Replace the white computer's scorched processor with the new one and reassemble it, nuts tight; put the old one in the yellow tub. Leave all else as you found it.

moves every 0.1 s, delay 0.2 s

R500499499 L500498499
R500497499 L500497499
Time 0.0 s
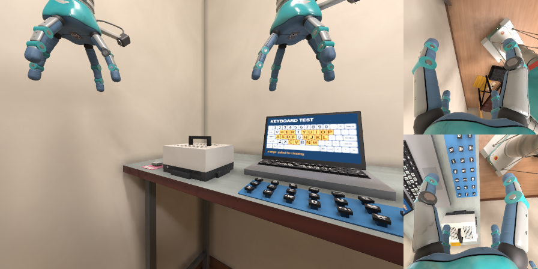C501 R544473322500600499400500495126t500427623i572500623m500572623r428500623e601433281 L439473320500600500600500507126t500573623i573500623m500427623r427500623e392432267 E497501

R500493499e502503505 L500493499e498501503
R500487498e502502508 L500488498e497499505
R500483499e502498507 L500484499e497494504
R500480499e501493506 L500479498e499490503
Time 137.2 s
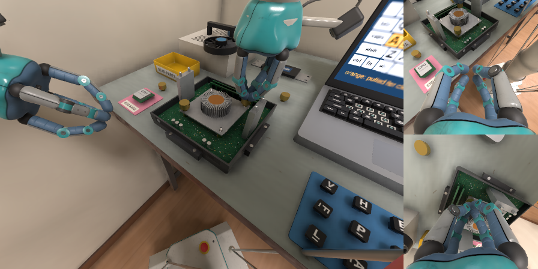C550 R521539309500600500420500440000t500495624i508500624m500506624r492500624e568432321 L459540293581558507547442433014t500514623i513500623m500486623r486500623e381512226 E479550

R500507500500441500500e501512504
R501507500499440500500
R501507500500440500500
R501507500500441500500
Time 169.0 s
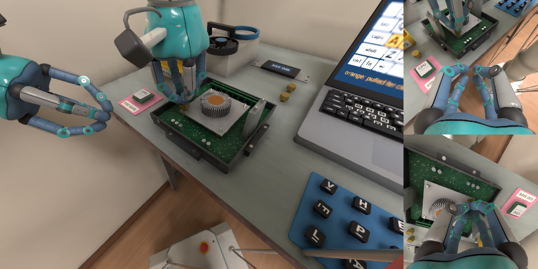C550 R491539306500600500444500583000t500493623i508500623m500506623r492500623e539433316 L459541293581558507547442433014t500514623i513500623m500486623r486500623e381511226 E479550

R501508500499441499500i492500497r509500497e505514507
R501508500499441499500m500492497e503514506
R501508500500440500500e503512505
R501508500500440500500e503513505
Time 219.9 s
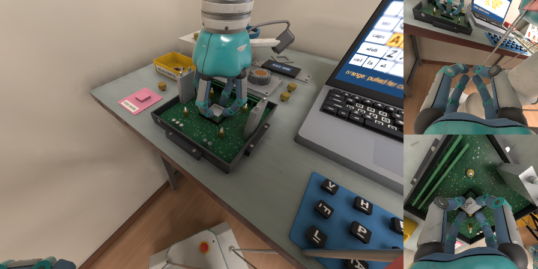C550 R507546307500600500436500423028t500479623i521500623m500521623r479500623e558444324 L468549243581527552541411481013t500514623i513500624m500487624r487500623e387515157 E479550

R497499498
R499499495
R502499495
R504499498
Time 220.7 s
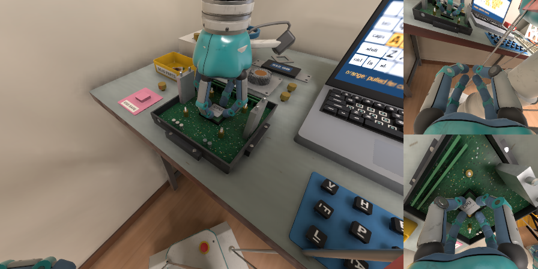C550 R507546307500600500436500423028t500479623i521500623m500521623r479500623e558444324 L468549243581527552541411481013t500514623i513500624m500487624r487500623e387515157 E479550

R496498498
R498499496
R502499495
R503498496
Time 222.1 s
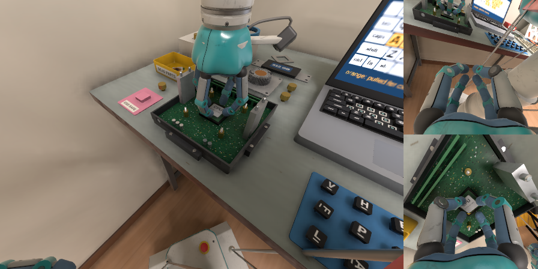C550 R507544306500600500436500423031t500477623i522500623m500522623r478500623e558442324 L468549243581527552541411481013t500514623i513500624m500487624r487500623e387515157 E479550

R501491500m500504500e504494499
Re499497499
hold
R500499500
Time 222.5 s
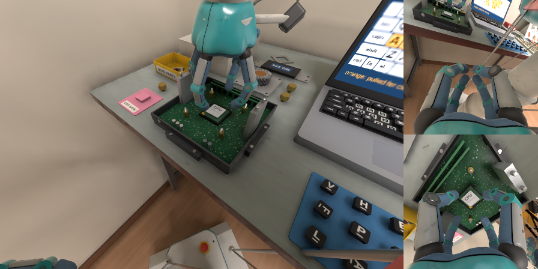C550 R507539307500600500436500423059t500463623i536500623m500536623r464500623e560439323 L468549243581527552541411481013t500514623i513500624m500487624r487500623e387515157 E479550

R501498501t500499500i501500500m500502500r498500500
R504493504500501500500
R508488508500502500500t500499500i501500500
R514488515500504500500
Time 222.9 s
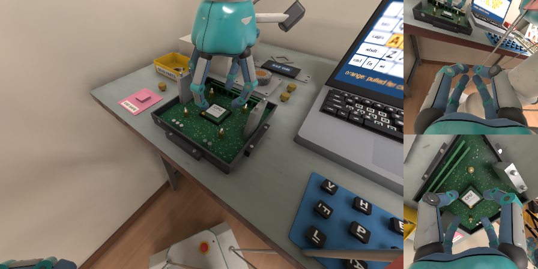C550 R507539307500600500436500423060t500463623i537500623m500537623r463500623e559438323 L468549243581527552541411481013t500514623i513500624m500487624r487500623e387515157 E479550

R519492522500505500500
R525497529501507500500
R529500533501510500500
R531501535500512500500
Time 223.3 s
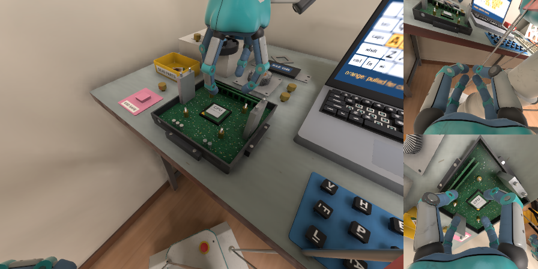C550 R513535314500600500432500427062t500462623i538500623m500538623r462500623e568436322 L468549243581527552541411481013t500514623i513500624m500487624r487500623e387515157 E479550

R532501537500512500500e530503496
R533501538500513500500e527503495
R533501538500514500500e525505495
R533502538501515500500e522506495
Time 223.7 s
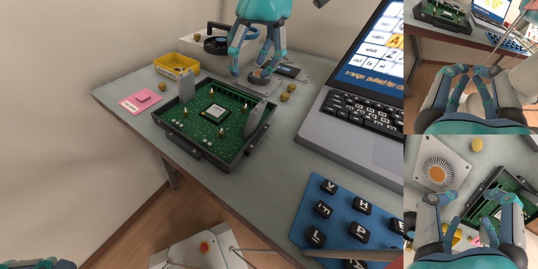C550 R526536329500600500421500439062t500462623i538500623m500538623r462500623e582437321 L468549243581527552541411481013t500514623i513500624m500487624r487500623e387515157 E479550

R533502538501515500500e518507496
R533502538500514500500e515508497
R533501538500514500500e512508498
R532502538500514500500
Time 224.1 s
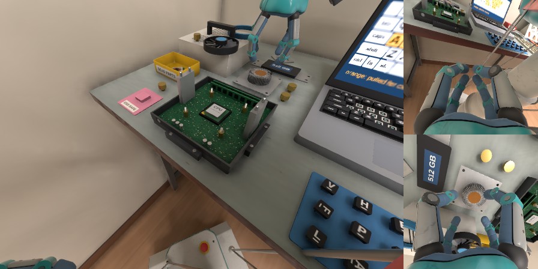C550 R541537346500600500409500458062t500462623i538500623m500538623r462500623e592440319 L468549243581527552541411481013t500514623i513500624m500487624r487500623e387515157 E479550

R532502537501513500500
R530502534501510500500
R526502531500508500500
R522505526500507500500
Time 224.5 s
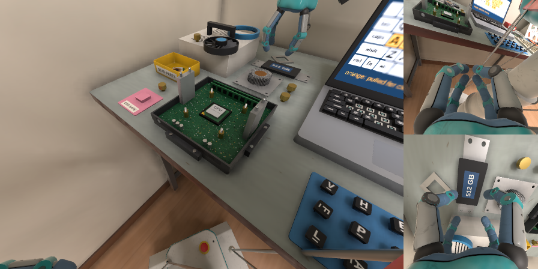C550 R556538363500600500402500478062t500462623i538500623m500538623r462500623e597445319 L468549243581527552541411481013t500514623i513500624m500487624r487500623e387515157 E479550

R517508521501505500500e495511504
R512510514501504500500
R507510507
R503506503500501500500
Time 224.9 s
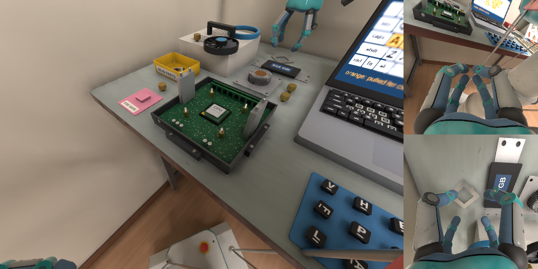C550 R566541374500600500401500488062t500462623i538500623m500538623r462500623e596450320 L468549243581527552541411481013t500514623i513500624m500487624r487500623e387515157 E479550

hold
hold
hold
R500504499
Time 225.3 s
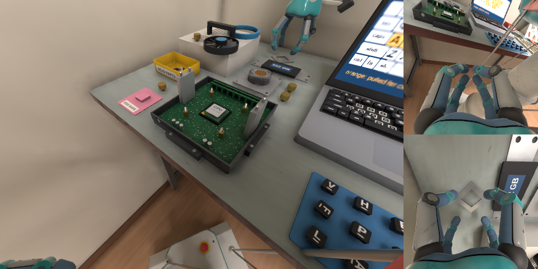C550 R568544377500600500400500491062t500462623i538500623m500538623r462500623e595453321 L468549243581527552541411481013t500514623i513500624m500487624r487500623e387515157 E479550

R500509499
R500512499
R500513499
R500511499
R500507499
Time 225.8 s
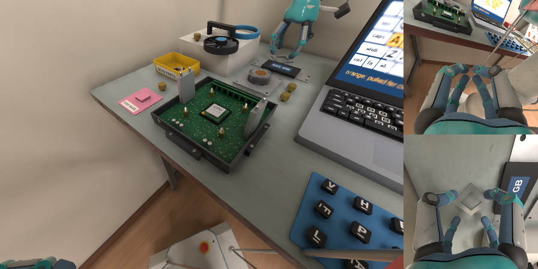C550 R568547376500600500400500491062t500462623i538500623m500538623r462500623e595455321 L468549243581527552541411481013t500514623i513500624m500487624r487500623e387515157 E479550

hold
hold
hold
hold
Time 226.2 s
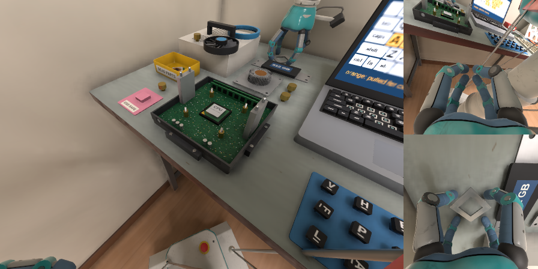C550 R568551376500600500400500490062t500462623i538500623m500538623r462500623e594458322 L468549243581527552541411481013t500514623i513500624m500487624r487500623e387515157 E479550

Rt500508500i492500500m500492500r508500500
Rt500512500i489500500m500488500r512500500
Rt500512500i488500500m500488500r512500500
Rt500501499i498500499m500498499r503500499
Rt500504498i495500498m500493497r506500497
Rt500503498r506500497
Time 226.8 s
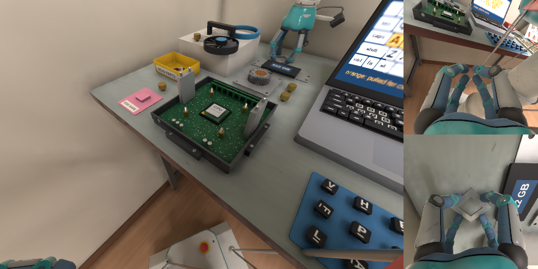C550 R568551376500600500400500490046t500471624i530500623m500530624r470500624e594457322 L468549243581527552541411481013t500514623i513500624m500487624r487500623e387515157 E479550

Rt500507499i491500498m500490498r510500498
Rt500507499i491500498m500490498r510500498
Rt500507498i490500497m500489497r511500497
R501501500i488500497m500487496r512500496
Rt500508497i487500496m500486495r514500495
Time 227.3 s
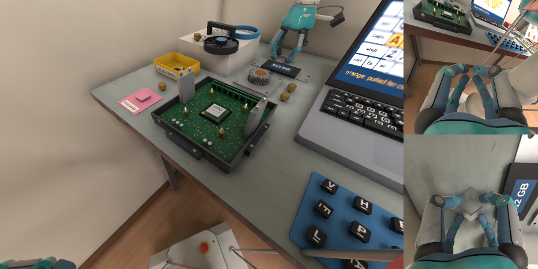C550 R568551376500600500400500490040t500475622i528500622m500528623r472500623e594457322 L468549243581527552541411481013t500514623i513500624m500487624r487500623e387515157 E479550

Ri486500495m500485495r515500495
R501500500t500510496i484500494m500483494r516500494
R501499500i483500494m500482493r518500493
R501496500t500511496i482500493m500481493r519500493
R501493500t500512495i480500492m500479492r520500492
R500489499t500513494i479500491m500478491r522500491
R499486498500501500500t500514494i478500491m500477490r523500490
R495485494500502500500t500515493i477500490m500476489r524500489e501487498
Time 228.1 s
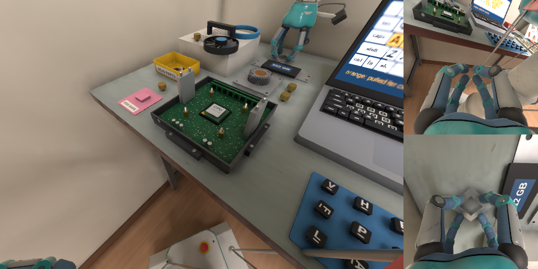C550 R568549376500600500400500490039t500475622i528500623m500528623r472500623e594457322 L468549243581527552541411481013t500514623i513500624m500487624r487500623e387515157 E479550

R489486487500503500500e501483497
R482488479500505500500
R477490472500507500500
R472493466500509500500
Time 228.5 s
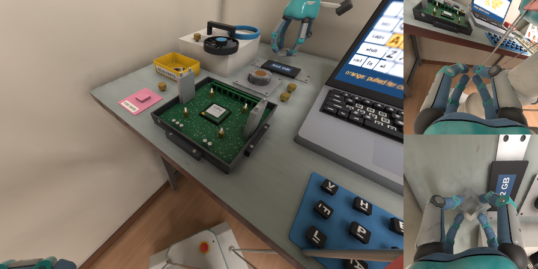C550 R564544372500600500400500494039t500475622i528500623m500528623r472500623e595451321 L468549243581527552541411481013t500514623i513500624m500487624r487500623e387515157 E479550

R467495461500512500500e491482499
R465495458499514500500e486483501
R464495457499515500500e491491501
R464495458500516500500
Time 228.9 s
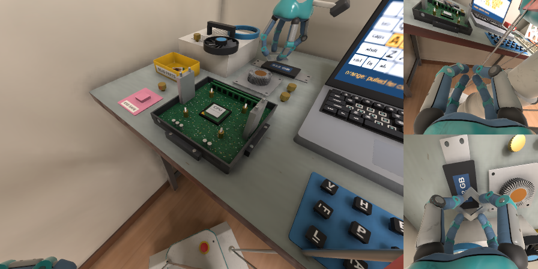C550 R551541357500600501400500510039t500475622i528500623m500528623r472500623e594444320 L468549243581527552541411481013t500514623i513500624m500487624r487500623e387515157 E479550

R464496458500517500500
R464495458499517500500
R464495458499517500500
R465495458500516500500e467490503
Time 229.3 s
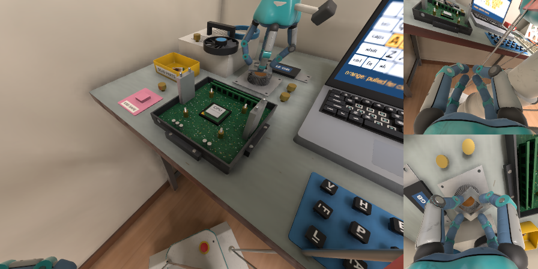C550 R535540339501600500406500533039t500475622i528500623m500528623r472500623e588440321 L468549243581527552541411481013t500514623i513500624m500487624r487500623e387515157 E479550

R465495458500515500500e462490502
R467496460500513500500
R470498465500511501500
R475500470499508501500
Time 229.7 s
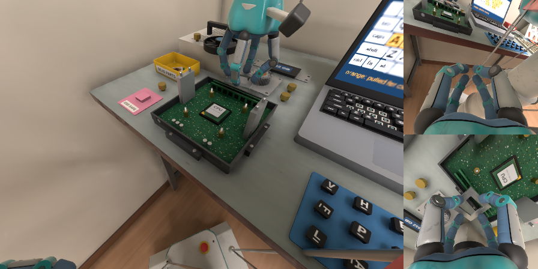C550 R519538321501600500415501553039t500475622i528500623m500528623r472500623e573436322 L468549243581527552541411481013t500514623i513500624m500487624r487500623e387515157 E479550

R480503475499506500500
R486506482500504500500
R492508490500502500500
R497507496
